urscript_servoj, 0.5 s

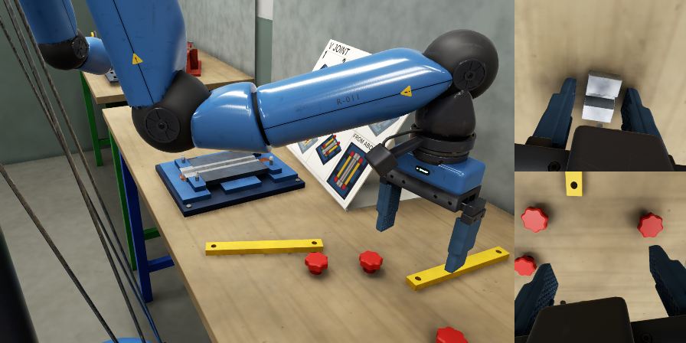R joints 42 7 101 0 -108 -42, 374 -482 981, 0 0 -100, 0 -100 0, 94. L joints 32 5 82 0 -88 -136, 408 421 865, 0 0 -100, -97 24 0, 48. Torso joints 832. Base. Camera -58 -713 1303, 53 72 -45, 81 -59 1
servoj([0.7380, 0.1293, 1.7587, 0.0006, -1.8878, -0.7364]) # right
rq_move(0) # right
servoj([0.5589, 0.0955, 1.4332, 0.0000, -1.5303, -2.3687]) # left
rq_move(126) # left
set_torso([0.832])
set_base([0.000, 0.000, 0.0000])

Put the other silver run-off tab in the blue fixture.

servoj([0.5592, 0.0947, 1.4322, -0.0002, -1.5289, -2.3691]) # left
rq_move(254) # left
set_base([0.000, 0.000, 0.0001])
